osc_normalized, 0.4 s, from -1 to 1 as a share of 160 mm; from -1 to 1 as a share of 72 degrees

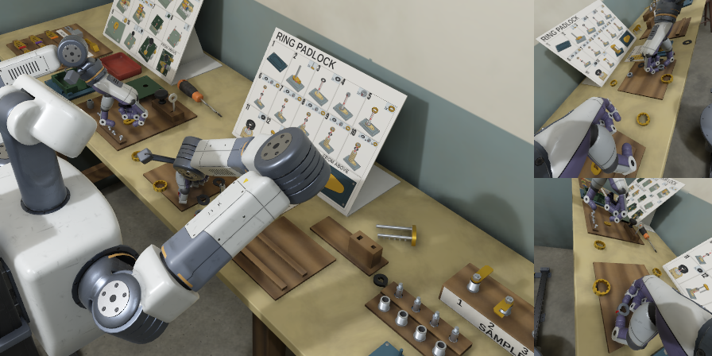R 391 116 2, -12 10 -99, 65 76 0, 11, tips 17 28 107, 18 63 108, 6 44 74, -9 40 66, -22 39 60. L 385 360 63, -10 -11 -99, -77 64 1, 27, tips 16 -18 107, 16 -76 108, 6 -43 74, -10 -40 66, -21 -39 60. Base. Camera -173 -817 952, 51 57 -64, 76 -65 1

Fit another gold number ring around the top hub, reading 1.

[0.000, 0.000, 0.000, 0.000, 0.000, 0.000, 0.87, -0.001, 0.007, -0.011, -0.002, -0.005, -0.010, 0.000, 0.000, -0.016, 0.000, 0.000, -0.016, 0.005, 0.000, -0.013, -0.003, -0.249, -0.228, -0.001, -0.004, 0.046, 0.44, 0.000, 0.000, 0.000, 0.000, 0.000, 0.000, 0.000, 0.000, 0.000, 0.000, 0.000, 0.000, 0.000, 0.000, 0.000, 0.000, 0.000, 0.000]
